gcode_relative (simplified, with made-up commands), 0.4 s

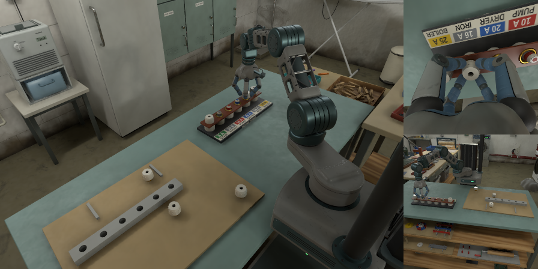R 623 -321 82, 0 0 -100, 84 54 0, 33, tips 0 -26 157, 27 0 157, 0 26 157, -26 0 157. Base. Camera -38 634 771, 56 -53 -64, -72 -69 -4

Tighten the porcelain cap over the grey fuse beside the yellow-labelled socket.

G91 G1 X0.7 Y-0.5 Z-0.7 A0.1 B0.2 C-48.0 S18.6
